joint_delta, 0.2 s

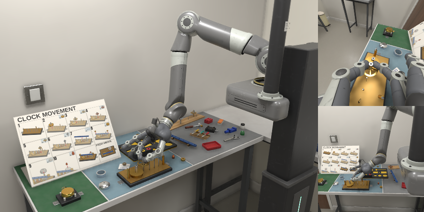R joints -29 65 14 117 -53 -51 93, 293 490 955, -23 79 -57, 95 30 4, 6, tips 0 -17 176, 30 101 174, 0 13 178, -30 94 176. Torso joints 982. Camera -691 1082 1599, 78 -53 -34, -56 -83 0

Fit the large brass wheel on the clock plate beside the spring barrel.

R496528494482507494490494t500511496i500500500m500483493r500500500
